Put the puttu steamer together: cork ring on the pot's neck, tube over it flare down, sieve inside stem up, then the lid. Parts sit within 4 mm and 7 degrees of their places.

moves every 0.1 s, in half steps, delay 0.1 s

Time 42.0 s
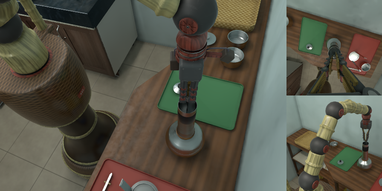C557 R517637335499600497490497401012e428529378

R497514501
R497504501
R497498501
hold
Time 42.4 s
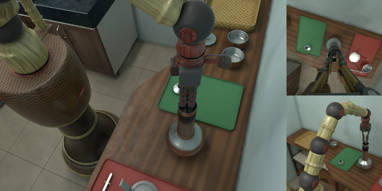C557 R517642336499600497490497401012e429530378

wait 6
R500498500
R500502500
R500506500
R500508500
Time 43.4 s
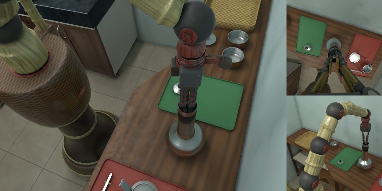C557 R517643336499600497490497401012e430530378

R497508501
R497508501
R496508500
R496508500
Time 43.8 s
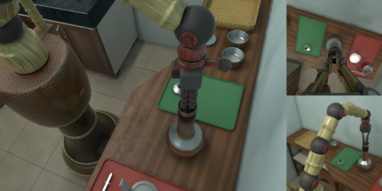C557 R517645336499600497490497401012e430531377

R497510501
R497508501
R498508499
R498506499
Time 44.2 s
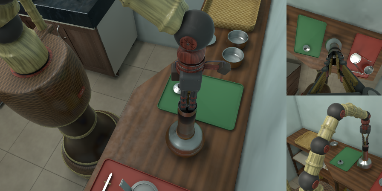C557 R517648336499600497490497401012e431532377

R497506501
R497504501
R496504500
R497496501
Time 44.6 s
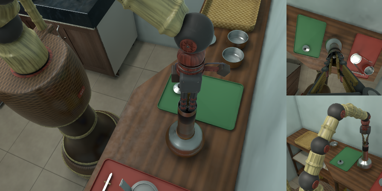C557 R517649336499600497490497401012e432533377

R497496501
hold
hold
hold
